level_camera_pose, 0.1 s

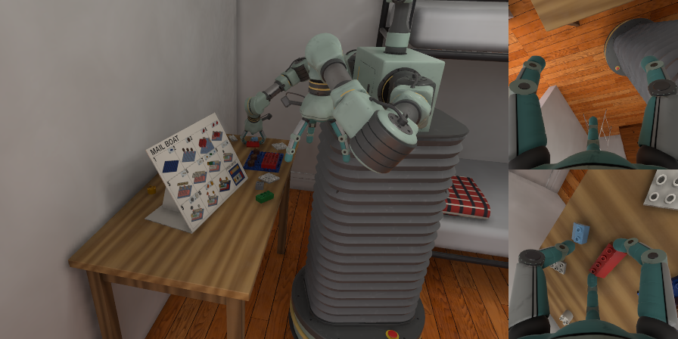R 6 679 1715, -2 87 50, 3 50 -87, 68, tips 0 -39 147, 38 20 147, -38 20 147. L 162 371 861, 0 100 0, -2 0 100, 142, tips 0 82 147, 71 -41 147, -71 -41 147. Base. Camera 714, 1 44 90, 100 -2 0
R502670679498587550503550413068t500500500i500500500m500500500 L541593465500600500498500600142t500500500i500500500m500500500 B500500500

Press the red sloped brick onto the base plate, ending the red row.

R502670679498587550503550413032t500513495i478488492m522489492
